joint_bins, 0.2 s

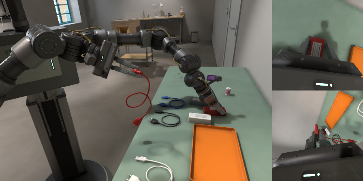R joints 81 -16 -57 84 -58 -39 -17, 511 304 1161, 40 80 -44, 15 -53 -83, 11. L joints 84 78 -111 79 -40 -29 -40, 495 766 851, 38 52 -77, 81 -59 0, 56. Torso joints 718. Camera 1034 64 1355, -82 38 -42, 45 89 -8

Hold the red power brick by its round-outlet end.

128 128 128 128 128 128 128 0 123 124 127 121 134 132 127 129 128
